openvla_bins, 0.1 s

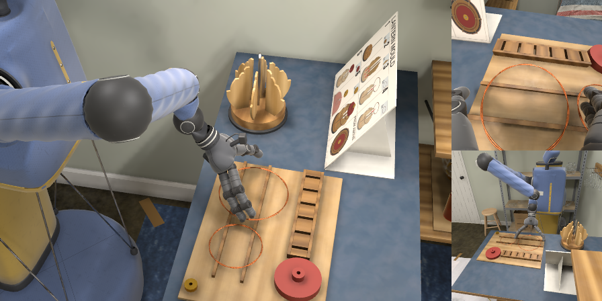R 75 90 1733, 63 63 45, -17 68 -72, 152, tips 0 -113 162, 15 111 164, -15 112 164. Base. Camera 1353, -1 -70 -71

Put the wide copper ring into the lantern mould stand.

128 129 127 128 145 142 255 128 128 128 128 128 128 128 128 128 128 128 128
